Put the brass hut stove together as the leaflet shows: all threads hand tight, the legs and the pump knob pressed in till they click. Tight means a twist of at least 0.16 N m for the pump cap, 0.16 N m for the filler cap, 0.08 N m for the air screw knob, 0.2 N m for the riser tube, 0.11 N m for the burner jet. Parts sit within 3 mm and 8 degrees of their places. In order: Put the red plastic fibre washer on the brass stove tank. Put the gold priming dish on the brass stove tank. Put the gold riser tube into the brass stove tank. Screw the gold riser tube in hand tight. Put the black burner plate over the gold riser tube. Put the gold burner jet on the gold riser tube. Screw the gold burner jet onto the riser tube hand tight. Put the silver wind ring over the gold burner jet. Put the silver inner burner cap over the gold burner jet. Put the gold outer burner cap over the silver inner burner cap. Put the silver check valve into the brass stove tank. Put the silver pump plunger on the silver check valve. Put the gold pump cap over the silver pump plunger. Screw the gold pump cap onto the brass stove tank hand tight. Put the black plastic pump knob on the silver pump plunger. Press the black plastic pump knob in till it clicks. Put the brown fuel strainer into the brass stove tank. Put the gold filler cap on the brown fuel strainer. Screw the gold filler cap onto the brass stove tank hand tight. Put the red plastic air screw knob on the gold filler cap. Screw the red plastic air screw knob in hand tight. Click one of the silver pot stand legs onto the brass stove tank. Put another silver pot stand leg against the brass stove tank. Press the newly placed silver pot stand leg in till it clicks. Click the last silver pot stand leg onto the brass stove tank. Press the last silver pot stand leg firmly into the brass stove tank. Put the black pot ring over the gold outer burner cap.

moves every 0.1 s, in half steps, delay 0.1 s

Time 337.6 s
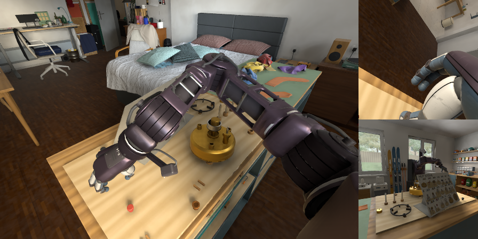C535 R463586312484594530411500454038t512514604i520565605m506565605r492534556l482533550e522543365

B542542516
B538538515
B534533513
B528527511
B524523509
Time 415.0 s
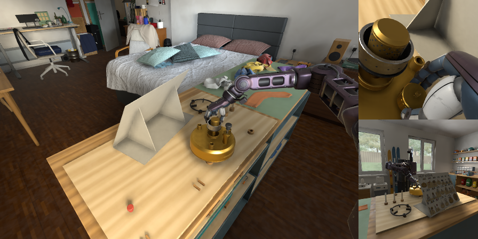C535 R538614405498599483402501518029t512519604i520560606m505560605r492534550l482533545e625559392

R502500496500582500500r500501498l500501499
R502500496500582500500
R502498496502584502500
R502498496502580502500
R500498498502552502500
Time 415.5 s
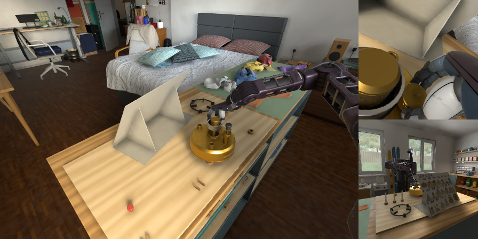C535 R539614405487599489440501580029t512519604i520560606m505560605r492534548l482534543e626558392

R500498498500520500500
Rt504516497r500501499l500501499
hold
hold
R500498498
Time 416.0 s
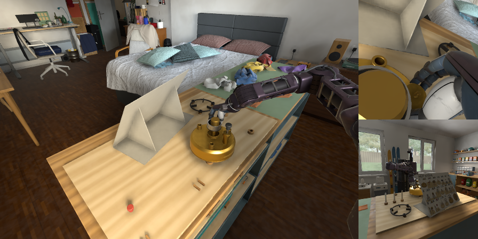C535 R539614405484598493460500592029t513518604i520560606m505559605r492535547l482535543e622560393

hold
hold
R500496498
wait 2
Rt502513497i499493498m500494498r500501500
Rt501505499i500497499m500498499
Rt500499500i500501500m500501500r500499500
Rt500497500i500503500m500503500r500499500
R500498496t500495500i500505500m500505500
Rt500495500i500506500m500506500r500499502l500499501
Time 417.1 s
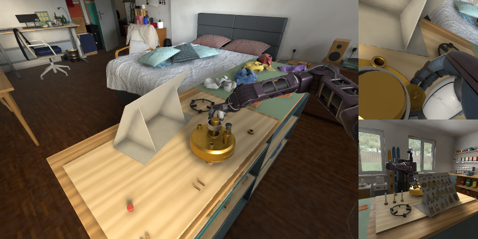C535 R539614405484598493460500592033t513516605i520561606m505561605r492535547l482535542e622560393

Rt500498500i500503500m500504500r500499505l500498504
Rr500499504l500499503
R500500498500498500500t500501500l501499505
R500500498500480500500r500501503
R500500500500456500500r500501503l500499503
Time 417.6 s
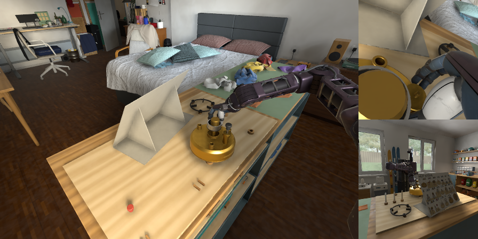C535 R538614405484598492457500591041t512512605i520566606m505566605r492534551l482533547e623560393

R500498500500436500500r500500503
R498498500500422498500l500500501
R498498500500416500500e512496497
R496498500500416502500r500500501
R496496502500418502500
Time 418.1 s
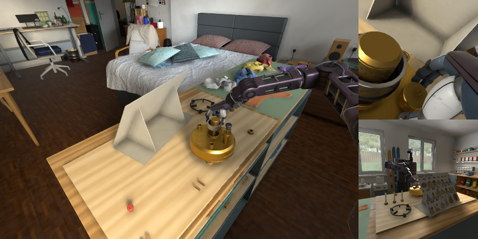C535 R539614405493599484412501547041t512513605i520566606m505566605r492534555l482533550e627556392

R496498500500416500500
R496498496500406500500
R496498496500402502500
R496500496500408502500
R496498496500422500500
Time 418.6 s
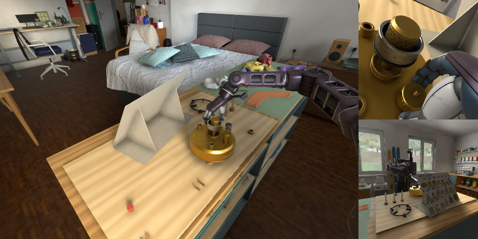C535 R538614406506598484405500468041t512513605i520566606m505566605r492534555l482533550e618563394

R498500494500454498500
hold
R504498498502496500500
R502498498
hold
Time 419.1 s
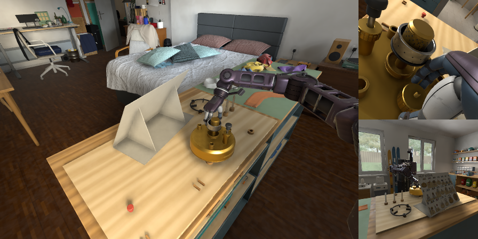C535 R538614405510598486419500442041t512513605i520566606m505566605r492534555l482533550e608568394

hold
Rt500502500i499498500m500498500
Rt500505500i499494500m500495500
Rt500505500i500494500m500495500
Rt500505500i500494500m500495500
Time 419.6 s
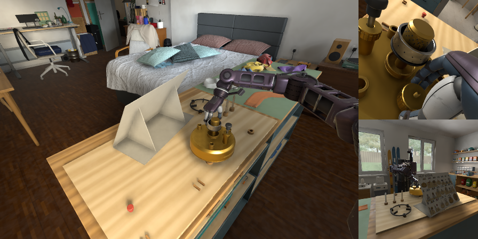C535 R538614405510599486419500442035t513515605i520562606m505563605r492534555l482533550e608568394

Rt500502500i500499500m500498500
Rt500506499i500496499m500497499r500500499
Rt501512497i499494498m500495498r500500497l500500498
Rt501515496i499492498m500493497l501500498
hold
R500498498500516500500t501515497i499491499m499492498r500500498l501500498
R500498498500538500500i499491498r499500498
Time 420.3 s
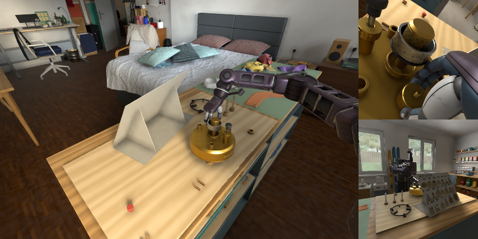C535 R538614405510599486419500442029t513519604i520560605m506561605r492534553l483533548e608568394

R502498500500568500500r499500498l500500498
R504500500500594500500r500500498l500500498
R504500500500602500500
R502498498500592502500r500501498l500501498
R502498498500582500500
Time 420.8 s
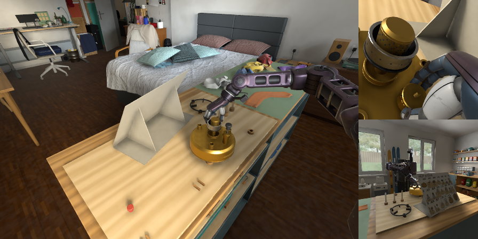C535 R538614405500599483400501503029t512519604i520560605m505560605r492534550l482533545e623560393

R502500498500580500500e520492497
R502500496500582500500m501493498r500501499l500501499
R502500496500582502500
R500500498500582502500
R500498496502580500500
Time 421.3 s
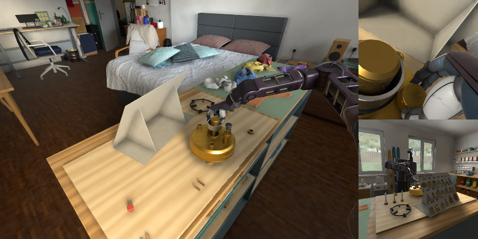C535 R538614405488599487428501570029t512519604i521560605m505560605r492535548l482535543e627557392

R500498498502552500500t503515496r500501499
R500498498500522500500
R500498498
Rt503513497i498493498m500495498
Rt502509498i499495499m500497499
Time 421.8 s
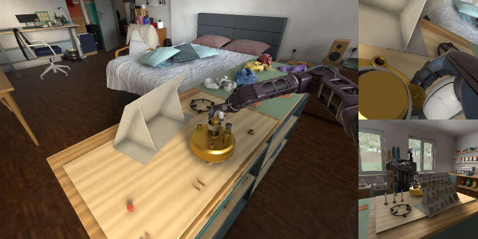C535 R538614405484598493460500592029t512518604i521559605m506560605r492536547l482535543e622560393

Rt501503500i500498500m500499500
Rt500499500i500501500m500501500
Rt500497500i500503500m500503500
Rt500496500i500505500m500505500
hold
Rr500499502l500500501
